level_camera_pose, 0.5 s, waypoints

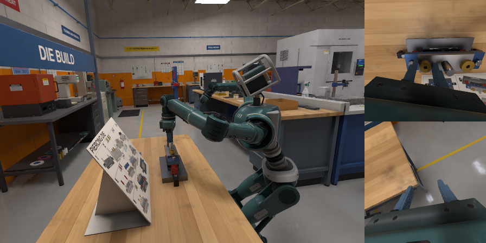R 97 260 1522, -63 77 6, 9 -1 100, 62. L -72 327 935, -1 100 0, -9 0 -100, 36. Base. Camera 445, -1 23 97, 100 4 0
R524565630437577506509499600062 L482582484499600500491500400036 B500500500

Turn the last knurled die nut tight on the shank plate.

L482578484499600500492500400037
